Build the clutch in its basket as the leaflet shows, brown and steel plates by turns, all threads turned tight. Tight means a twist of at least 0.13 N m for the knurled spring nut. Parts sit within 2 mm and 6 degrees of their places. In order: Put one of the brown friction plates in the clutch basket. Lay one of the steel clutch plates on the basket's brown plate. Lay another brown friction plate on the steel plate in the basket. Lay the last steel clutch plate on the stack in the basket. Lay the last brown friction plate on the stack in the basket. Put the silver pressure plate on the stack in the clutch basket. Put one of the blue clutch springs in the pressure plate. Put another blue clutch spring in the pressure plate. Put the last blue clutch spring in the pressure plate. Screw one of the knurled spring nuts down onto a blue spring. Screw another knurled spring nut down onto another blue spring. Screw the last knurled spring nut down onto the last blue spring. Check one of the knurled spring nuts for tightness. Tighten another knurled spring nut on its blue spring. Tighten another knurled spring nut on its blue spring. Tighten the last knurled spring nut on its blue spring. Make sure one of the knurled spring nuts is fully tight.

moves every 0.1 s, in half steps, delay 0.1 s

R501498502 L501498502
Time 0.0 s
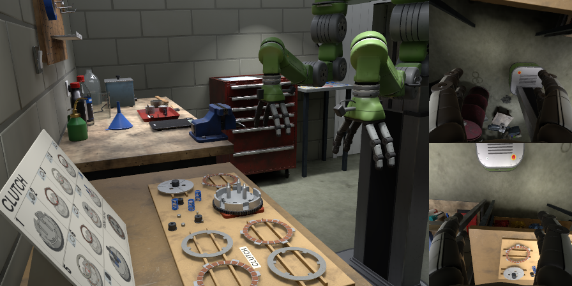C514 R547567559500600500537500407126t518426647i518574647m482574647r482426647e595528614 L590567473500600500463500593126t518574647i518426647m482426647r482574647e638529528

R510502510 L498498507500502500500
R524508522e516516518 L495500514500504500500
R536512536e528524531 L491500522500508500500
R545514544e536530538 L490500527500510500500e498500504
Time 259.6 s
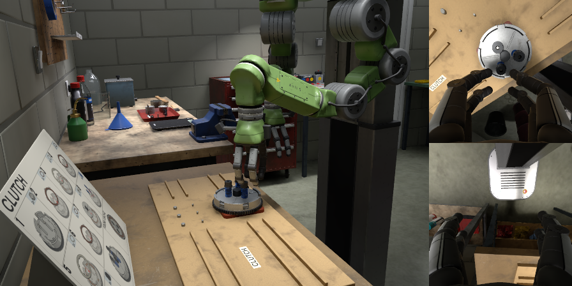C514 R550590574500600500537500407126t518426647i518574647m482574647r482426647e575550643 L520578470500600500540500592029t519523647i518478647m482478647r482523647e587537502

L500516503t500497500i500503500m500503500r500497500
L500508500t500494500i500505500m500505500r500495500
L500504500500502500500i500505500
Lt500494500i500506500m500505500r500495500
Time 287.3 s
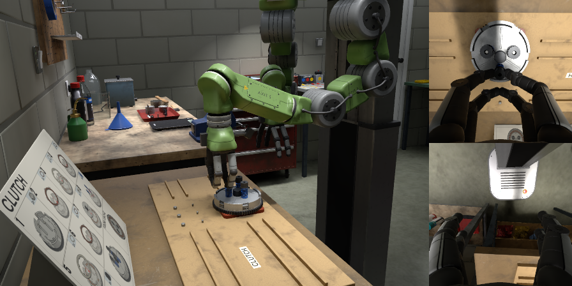C514 R550590574500600500537500407126t518426647i518574647m482574647r482426647e575550643 L502582473500600500527500404012t519512646i518484645m482494644r482503644e571540498

hold
hold
hold
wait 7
L502498503500510500500
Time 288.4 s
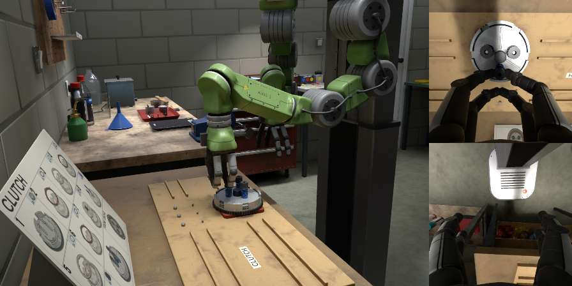C514 R550590574500600500537500407126t518426647i518574647m482574647r482426647e575550643 L502582473500600500526500404012t519512646i518484645m482494644r482503644e571540498

L501498504500518500500t499472484i501539476
L501498504500524500500i501539476e501496502
L502496506501524502500i501539476
L502498506500524500500i501539476
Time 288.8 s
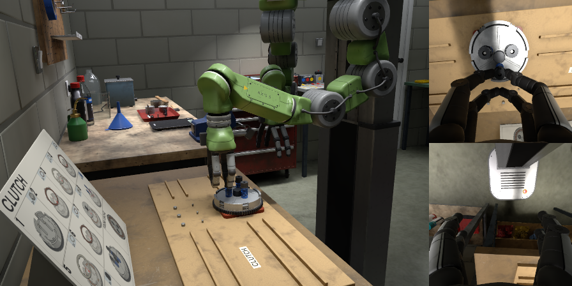C514 R550590574500600500537500407126t518426647i518574647m482574647r482426647e575550643 L501582474500600500516500401012t519512646i518484645m482494644r482503644e571540498

L502498506500524500500i502539476
L502498506500526500500i502539476
L502498506500524500500i502539476
L502498503500516500500i502539476
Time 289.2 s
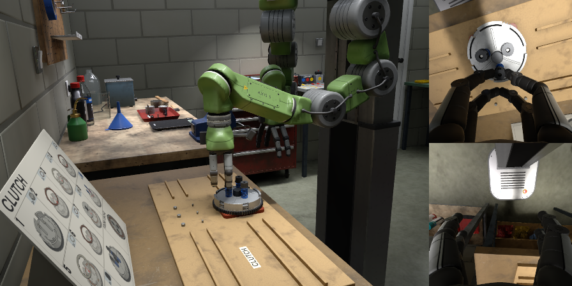C514 R550590574500600500537500407126t518426647i518574647m482574647r482426647e575549643 L501582475500600500499500400012t519512646i518484645m482494644r482503644e571541498

L502498503i502539476
Li502539476
Li502539476
Li502539476
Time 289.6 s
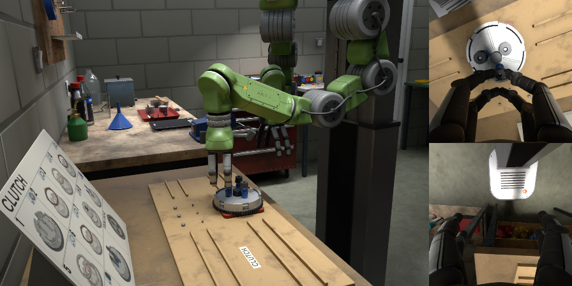C514 R550590574500600500537500407126t518426647i518574647m482574647r482426647e575549643 L501582475500600500492500400012t519512646i518484645m482494644r482503644e571541498

Li502539476
Li502539476
Li502539476
Li502539476
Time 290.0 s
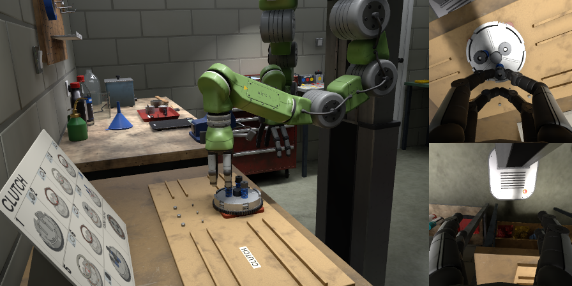C514 R550590574500600500537500407126t518426647i518574647m482574647r482426647e575549643 L501582475500600500492500400012t519512646i518484645m482494644r482503644e571541498

Li502539476
Li502539476
Li502539476
Li502539476
Li502539476
Li502539476
